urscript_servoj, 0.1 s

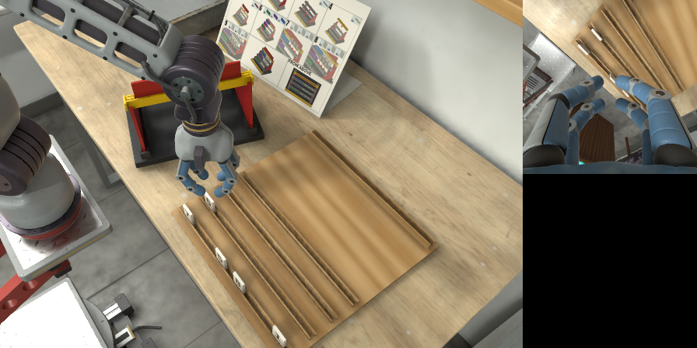R joints 47 3 118 -2 58 -4, 553 -303 223, -1 -3 -100, 74 -67 1, 15, tips 19 -15 147, 18 15 147, -18 16 146, -18 -15 146. Torso joints 413. Base. Camera 332 -745 900, 36 47 -80, 79 -61 0
servoj([0.8208, 0.0517, 2.0607, -0.0329, 1.0202, -0.0672])
rq_move(225)
set_thumb([0.019, -0.015, 0.147])
set_index([0.018, 0.015, 0.147])
set_middle([-0.018, 0.016, 0.146])
set_ring([-0.018, -0.015, 0.146])
set_torso([0.413])
set_base([0.000, 0.000, 0.0000])

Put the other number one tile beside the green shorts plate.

servoj([0.9083, 0.1470, 2.0040, -0.0306, 0.9754, -0.2945])
rq_move(226)
set_index([0.018, 0.016, 0.146])
set_base([0.000, 0.000, 0.0003])
